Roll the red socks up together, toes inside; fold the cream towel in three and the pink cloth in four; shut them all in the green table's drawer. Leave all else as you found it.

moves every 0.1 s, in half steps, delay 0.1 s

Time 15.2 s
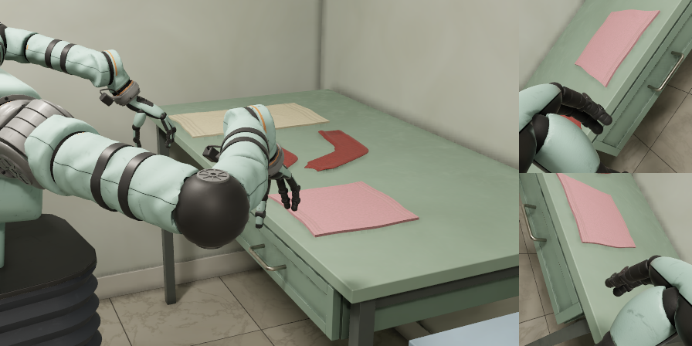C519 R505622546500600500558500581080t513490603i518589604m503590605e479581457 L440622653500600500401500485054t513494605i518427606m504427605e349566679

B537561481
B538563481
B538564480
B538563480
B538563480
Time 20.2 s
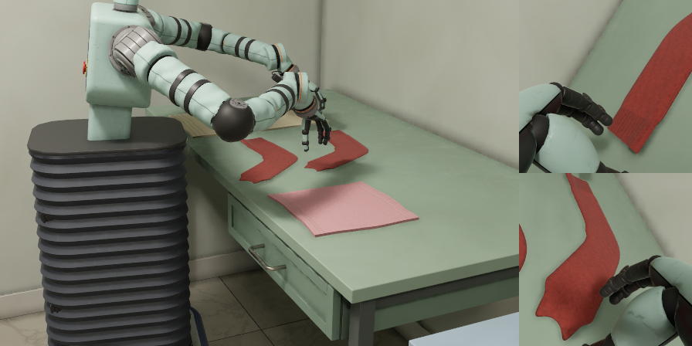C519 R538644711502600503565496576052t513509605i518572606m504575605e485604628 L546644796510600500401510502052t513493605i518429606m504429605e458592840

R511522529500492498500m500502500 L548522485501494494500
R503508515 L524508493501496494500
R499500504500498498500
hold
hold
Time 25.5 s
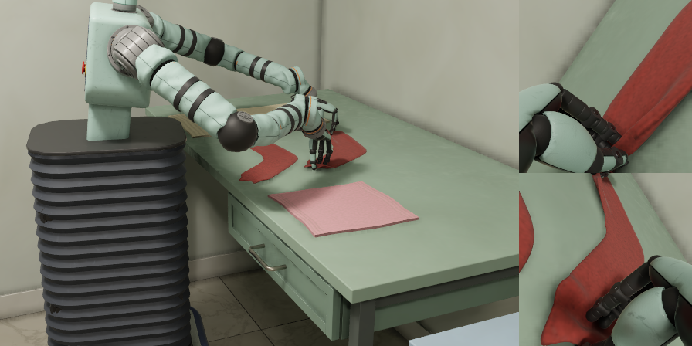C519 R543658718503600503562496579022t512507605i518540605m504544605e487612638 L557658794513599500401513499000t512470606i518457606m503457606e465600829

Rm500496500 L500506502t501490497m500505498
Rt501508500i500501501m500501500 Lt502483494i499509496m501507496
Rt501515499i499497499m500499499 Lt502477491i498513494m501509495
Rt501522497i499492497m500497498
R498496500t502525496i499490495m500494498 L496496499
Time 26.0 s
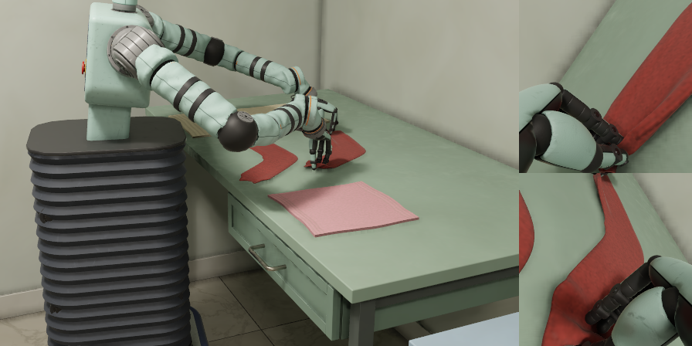C519 R543658718503600503562496579014t512512605i517537604m504540604e487612638 L557658794513599500401513499000t512469606i518459605m503458607e465600829

R491470496502500498500t502519496m500494498 L486472497500498500500
R483444493505498497500t501515497m500494499 L477448493500498498500
R477434491t501515496 L471436490501498496500
R479444492 L475444493
R491470496t501515496 L486470497
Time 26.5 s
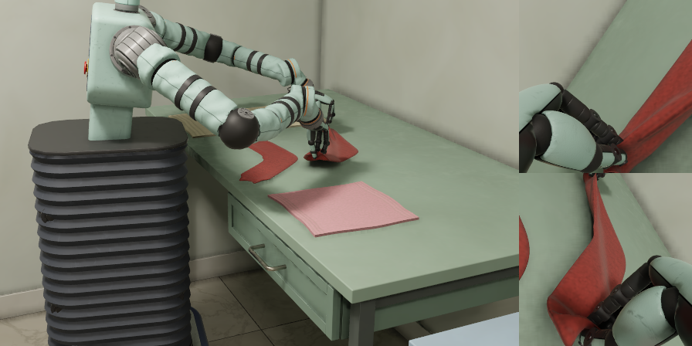C519 R540648717504600505561494579000t513523604i516536603m503536604e487607632 L553647793515599501401515498000t512469606i517459605m503459606e462596835

hold
hold
hold
R496496499 L496496499
R494496499 L494496499
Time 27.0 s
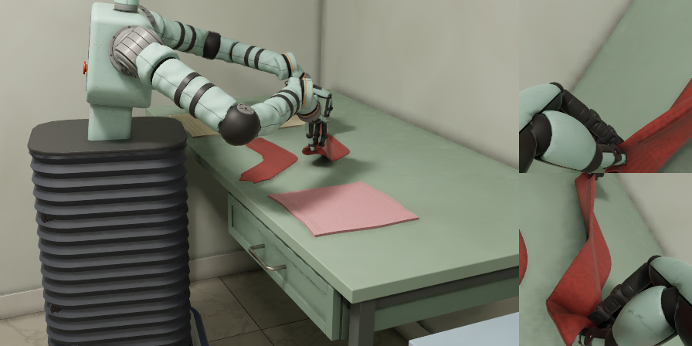C519 R540646717504600505561494579000t513523604i516536603m503536604e487606632 L552646793515599501401515498000t512469606i517459605m503459606e462596835

R481494492502498498500 L475494493498498498500
R463490482505494497500 L450490484499496494500
R442488472507492495500 L424488472502492492500e469510524
R428486465509492494500 L405486466502490490500e464514525
R422488462509492494500 L397488465500492488500
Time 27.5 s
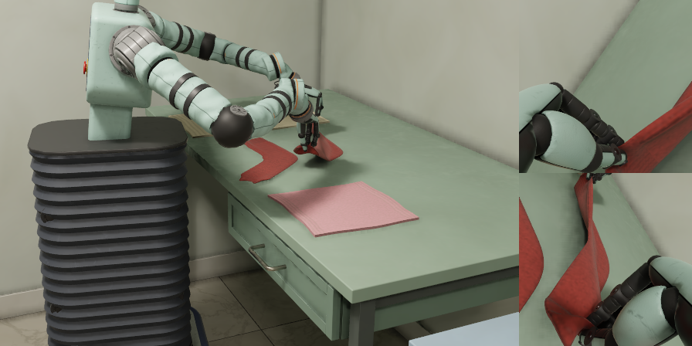C519 R530644712507599509557489581000t513523604i516536603m503536605e479605622 L540644789520598502402520494000t512469606i517459605m503459606e455598841

R422494462509490494500 L397492465500492490500
R428500465509490496500 L405500466502490492500
R433506468509492498500e440494455 L411508468502492492500e474542497
R437512469507492495500 L412512470502492490500e471546492
R438516471507490495500 L414518470502492490500e468556485
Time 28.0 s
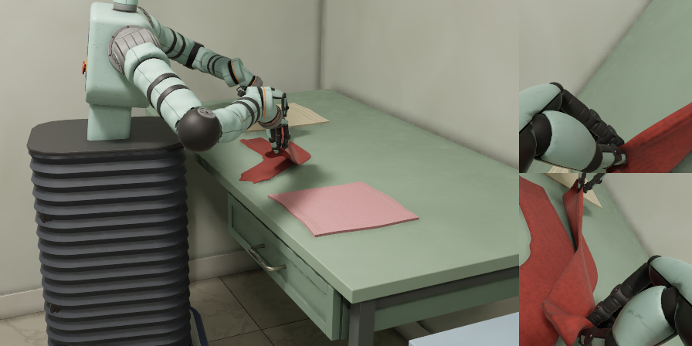C519 R511644703511598519550478584000t513523604i516536603m503536605e461603607 L514644780529595504406530486000t512468606i517459605m503460606e445609842

R446520475507492497500 L426522475502492492500e469554481
R455526479506496499500 L441526480501494496500
R463532482504496499500 L454532485501496496500
R468536485502496498500 L460536486503496496500
R476530489502498498500 L467530489
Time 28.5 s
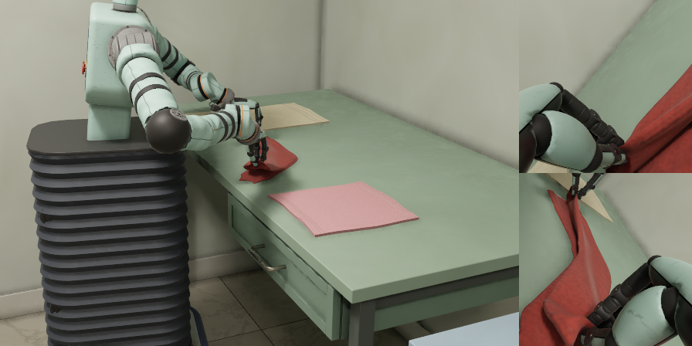C519 R498651697513596525544472585000t513523604i516536603m503536605e449602602 L497651774535593507409536481000t512468606i517459605m503460606e436622837

R483520493502498498500 L477522493500498498500
R490510498 L486512497
R494502501
hold
hold
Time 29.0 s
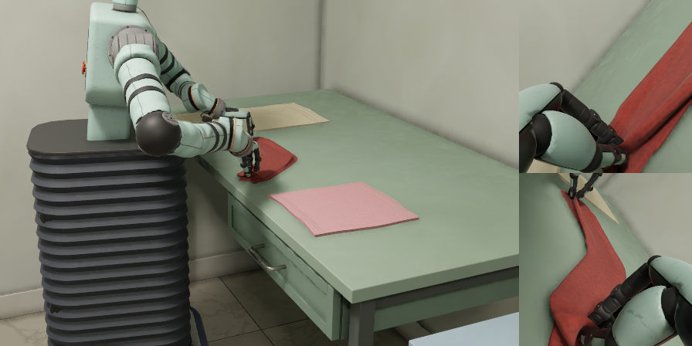C519 R495656695513596526543471586000t513523604i516536603m503536605e447602601 L493656773536593508409537480000t512468606i517459605m503460606e434624836

R505488507489500506500 L496496499
R511478515477500512500 L494496499t502486495i500505498m501501498
R518472524468500516500 L492496500t501506499i501487502m500484501
R522470531462502519500 L490494500t501522499i501470501m500468501
R521474535459502520500 L492492500t501527499i500474500m500474500e502498502
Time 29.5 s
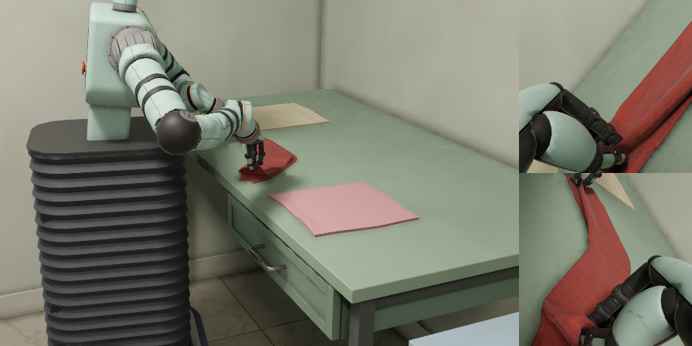C519 R499651699502600504545496589000t513523604i516536603m503536604e463603608 L492655772536593508409537480015t513473605i518447607m503445607e433625836

R521482537457500522500 L492492500i500480498m501486498e504496501
R521488539457500522500 L490492498t500510499m500493498
R518492540457500520500 L488488498m500496499
R517500538457498520500 L488482498i500499500
R515506536457498520500 L488476498
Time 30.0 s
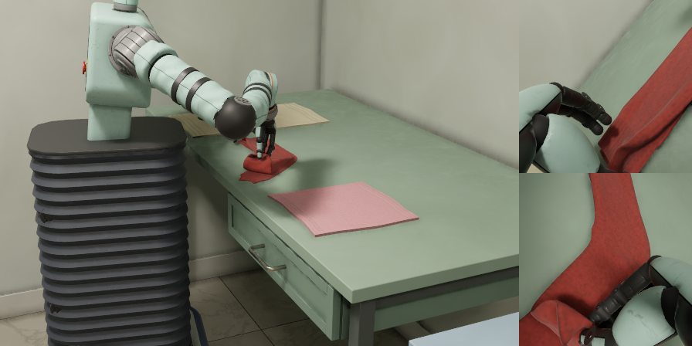C519 R504649708481592465541540582000t513523604i516536603m503535604e490600632 L490652772536593508409537480054t513494604i518427605m503428605e433625836

R514514531457500520500 L488472498
R513518527460500518500 L490470498
R510514522468500516500 L490472498
R505510515478500510500 L492480498
R503504507489500504500m501497498 L494488499
